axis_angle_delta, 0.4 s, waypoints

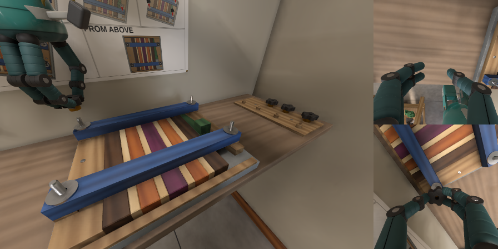R 480 87 127, -1 1 -100, -94 33 1, 21, tips 0 -19 144, 12 19 146, -12 19 146. L 363 276 131, 1 -1 -100, 10 -99 1, 44, tips 0 31 145, 12 -30 147, -12 -30 146. Base. Head -22 33. Camera 191 -33 211, 78 -31 -55, -37 -93 0

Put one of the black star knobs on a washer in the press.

right position: -0.1 0.3 0.0; rotation: 0.78 -0.59 -0.22 0.3; gripper: 0.5; thumb: 0.0 1.2 -0.4; index: 0.0 -1.0 -0.3; middle: 0.0 -0.9 -0.3
left position: 0.0 0.0 0.0; gripper: 4.4; thumb: 0.0 0.0 0.0; index: 0.0 0.0 0.0; middle: 0.0 0.0 0.0
base: 0.0 0.0 0.0
